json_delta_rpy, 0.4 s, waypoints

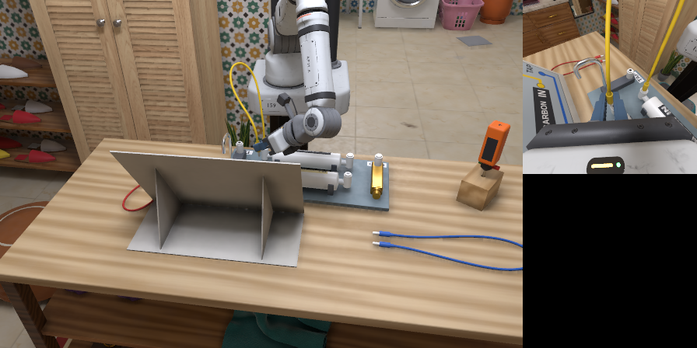R 524 -37 947, -41 -71 -57, -86 51 -2, 11. Base. Camera 1548 103 1597, -80 -11 -58, -11 99 -3

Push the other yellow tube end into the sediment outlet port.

{"arm": {"position": {"x": -7.7, "y": -3.7, "z": -17.7}, "rotation": {"roll": -5.1, "pitch": 4.5, "yaw": 0.8}, "grip": 0.00}, "base": {"forward": -0.3, "left": 0.0, "turn_left": 0.0}}
